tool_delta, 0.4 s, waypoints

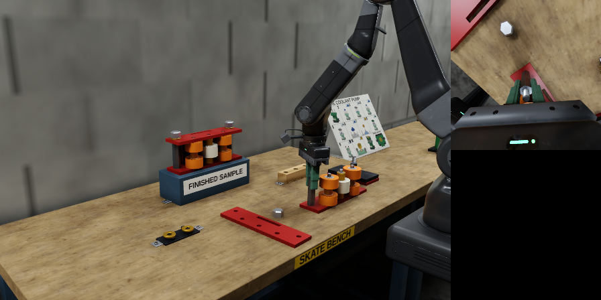R 253 426 1172, 0 100 0, -21 0 98, 21. Base. Camera 504, 0 26 96, 100 1 0

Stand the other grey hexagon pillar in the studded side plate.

R500500500500500500513 B500500500
